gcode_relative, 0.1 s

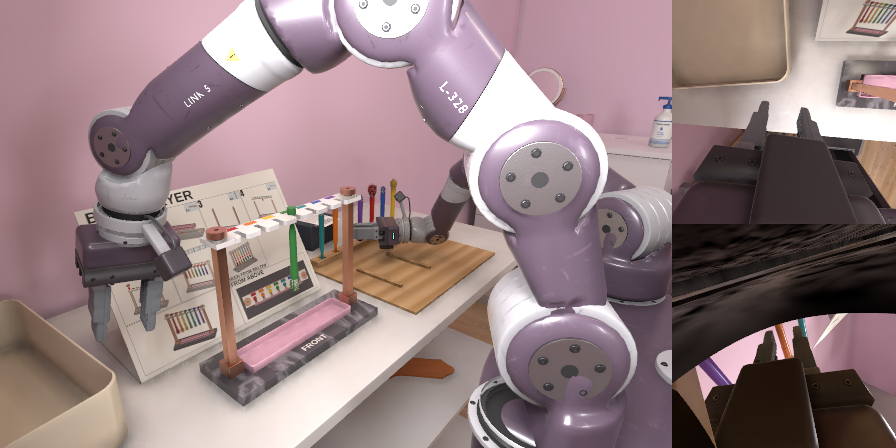R 655 -228 83, 73 68 0, -68 73 6, 26. L 468 410 205, 24 12 -96, -16 -97 -16, 42. Base. Camera -13 567 486, 63 -70 -35, -75 -67 -1

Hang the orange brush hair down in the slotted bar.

T1 G91 G1 X2.2 Y-1.7 Z-0.6 A-0.8 B-0.7 C0.5 S26.1
